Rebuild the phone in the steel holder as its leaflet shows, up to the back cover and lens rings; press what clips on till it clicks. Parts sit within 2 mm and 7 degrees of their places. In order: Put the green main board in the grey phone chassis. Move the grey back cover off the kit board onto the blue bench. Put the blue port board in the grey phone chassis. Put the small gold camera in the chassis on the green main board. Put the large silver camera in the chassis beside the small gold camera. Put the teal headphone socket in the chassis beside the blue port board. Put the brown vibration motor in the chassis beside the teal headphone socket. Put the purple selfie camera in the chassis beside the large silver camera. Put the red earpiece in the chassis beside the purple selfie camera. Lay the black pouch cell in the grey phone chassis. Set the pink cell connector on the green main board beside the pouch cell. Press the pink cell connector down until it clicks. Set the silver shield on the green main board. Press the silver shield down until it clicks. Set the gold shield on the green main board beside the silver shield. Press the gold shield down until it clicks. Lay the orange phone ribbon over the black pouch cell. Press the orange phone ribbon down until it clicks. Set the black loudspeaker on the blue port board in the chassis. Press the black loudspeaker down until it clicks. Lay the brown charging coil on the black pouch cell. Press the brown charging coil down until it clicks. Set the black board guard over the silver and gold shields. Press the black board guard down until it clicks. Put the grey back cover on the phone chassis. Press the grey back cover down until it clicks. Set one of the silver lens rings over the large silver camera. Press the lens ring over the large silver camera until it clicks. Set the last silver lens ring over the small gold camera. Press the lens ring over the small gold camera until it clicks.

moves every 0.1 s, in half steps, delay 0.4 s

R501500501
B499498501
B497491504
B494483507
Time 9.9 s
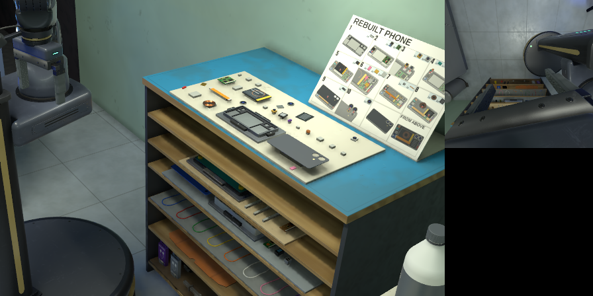C531 R407667575500600501419500559110e387580652

B490474511
B487466515
R501500499 B485458518
B484452521
B482446523
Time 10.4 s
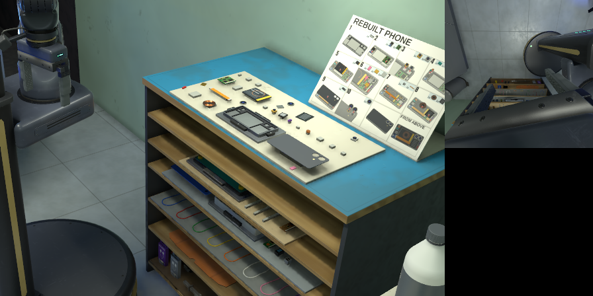C531 R411667572500600500418500557110e389580649

B480442525
B478439526
B478437528
B478435528
B478434528
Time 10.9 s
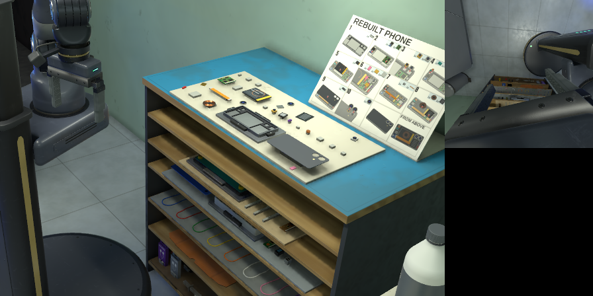C531 R434667553500600500414500551110e405580630

B478436528
B478438527
B479442525
B481447523
R499498504 B483451522
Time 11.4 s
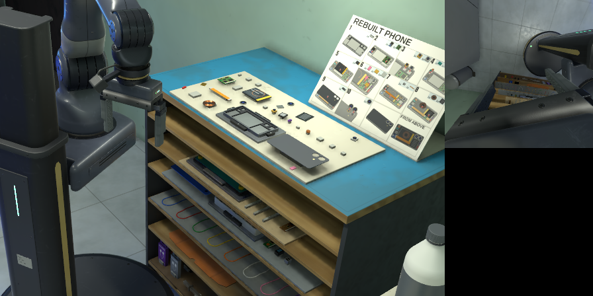C531 R467667530500600501409500542110e430580604

B486458518
B488465515
B490474511
B493482508
B496490505
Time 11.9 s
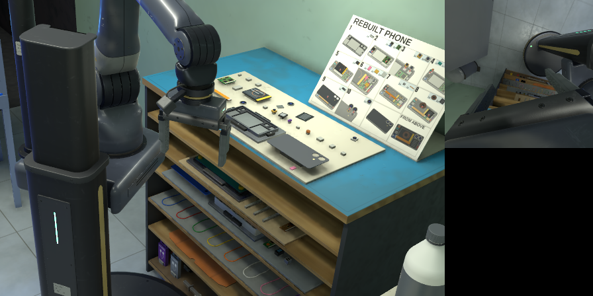C531 R497667514500600501406499533110e454580584

hold
hold
hold
hold
hold
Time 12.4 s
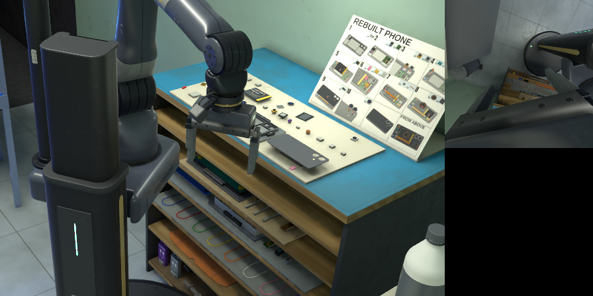C531 R509667509500600501405499530110e465580576

R508498510500500500460
R514496521500502500460
R527494538500502500460
R540494555500504500460
R548492570500504500463
R549490580500504500500
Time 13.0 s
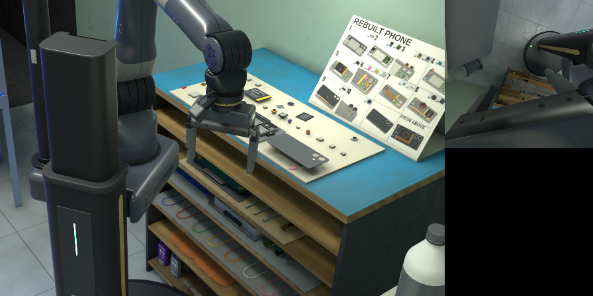C531 R509667509500600501405500530104e465580576

R547488585500506500500
R544490588500506500500
R543490590501506499500
R537490590501506499500
R533488592501506499500
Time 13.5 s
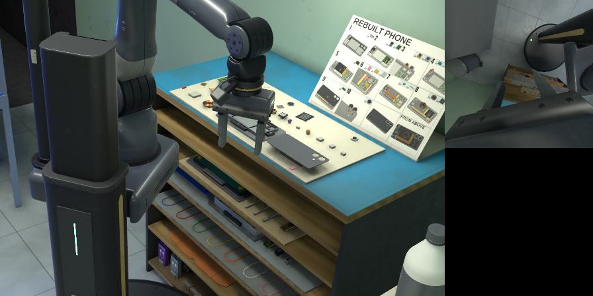C531 R520665525499600500406499533059e464579582

R532488593501506499500
R530488595500506500500
R529490593501506501500
R528490595503506500500
R525488595501506499500
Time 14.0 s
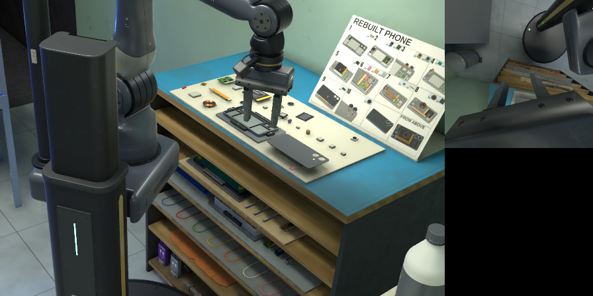C531 R530663546500600500408500538049e461578589

R523488594501506499500
R523488594501506499500
R522488595500506500500
R522488595501506501500
R521490597503506500500
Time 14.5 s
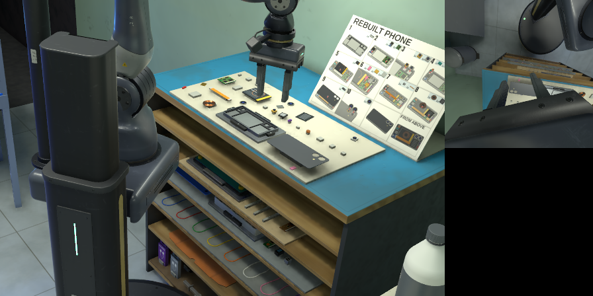C531 R538659574500600500410500544049e459578593

R519490595501506499500
R514490596
R512490594501504501500
R511490596501506501500
R508490596501506499500
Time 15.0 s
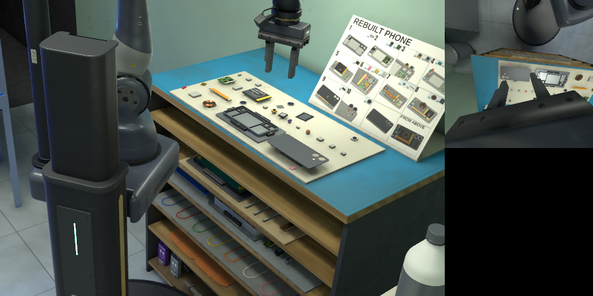C531 R544656600500600500413500549049e462578595

R502492596501504499500
R498492598503504500500
R495492598501506501500
R491490594
R489492584501504499500
